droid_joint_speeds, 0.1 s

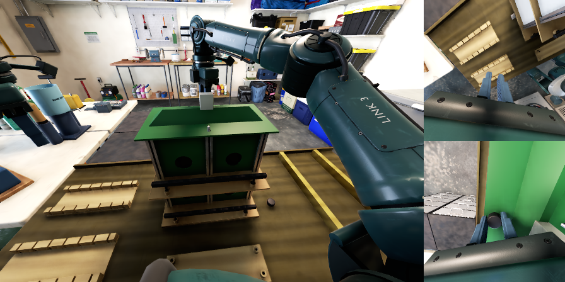R joints 117 13 -109 44 -63 100 110, 594 -155 376, 0 0 -100, -99 -15 0, 29. L joints 120 46 -99 84 -70 105 -16, 487 267 379, 0 -1 -100, -83 -56 1, 14. Torso joints 488. Base. Head -18 35. Camera 114 -27 562, 78 -25 -58, -30 -95 0

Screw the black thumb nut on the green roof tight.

[0.06, -0.01, -0.15, 0.03, 0.13, -0.06, 2.06, 1.00, 0.00, 0.00, 0.00, 0.00, 0.00, 0.00, 0.00, 0.88, 0.000, 0.000, 0.000, 0.00, 0.00, 0.00]
